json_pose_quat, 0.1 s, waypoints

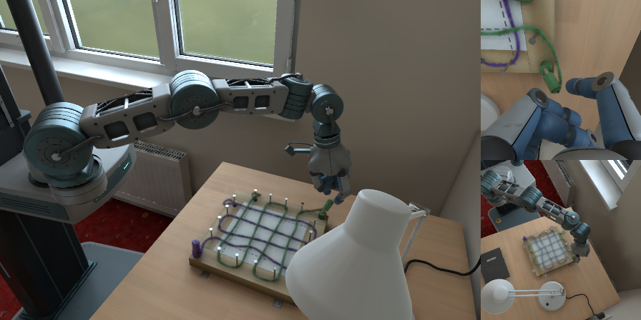R 739 154 97, 22 2 -98, 77 61 18, 0, tips 0 21 128, 22 0 157, 0 -19 96, -22 0 157. Base. Camera 670 -543 665, -21 79 -57, 97 25 0
{"arm": {"position": [0.739, 0.154, 0.097], "rotation": [0.094, 0.437, 0.893, 0.055], "gripper": 0.000, "thumb": [0.000, 0.021, 0.128], "index": [0.022, 0.000, 0.157], "middle": [0.000, -0.019, 0.096], "ring": [-0.022, 0.000, 0.157]}, "base": [0.000, 0.000, 0.000]}

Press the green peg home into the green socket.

{"arm": {"position": [0.735, 0.150, 0.082], "rotation": [0.084, 0.410, 0.907, 0.050], "thumb": [0.000, 0.029, 0.121], "index": [0.023, 0.000, 0.158], "middle": [0.000, -0.024, 0.096], "ring": [-0.022, 0.000, 0.158]}}
